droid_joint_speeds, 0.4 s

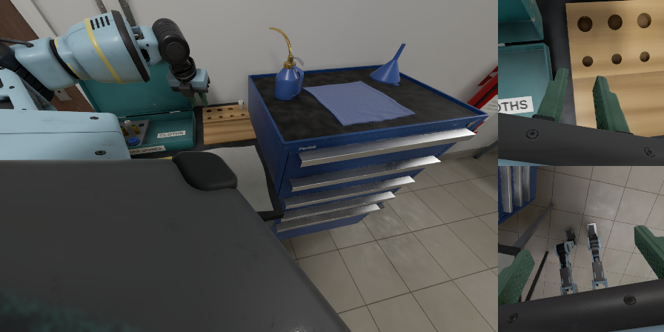R joints 155 20 -84 73 -63 115 -120, 499 -118 346, 1 0 -100, 0 -100 0, 110. L joints 98 110 -63 116 80 -80 58, 360 622 98, 26 29 -92, 75 -66 1, 29. Torso joints 356. Base. Head 54 49. Camera 177 64 394, 38 54 -75, 81 -58 0

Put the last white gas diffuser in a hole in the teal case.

[0.00, 0.00, 0.00, 0.00, 0.00, 0.00, 0.00, 0.00, -0.08, -0.46, 0.18, -0.32, -0.07, -0.06, -0.37, 0.74, 0.000, 0.000, 0.000, 0.000, 0.00, 0.00]
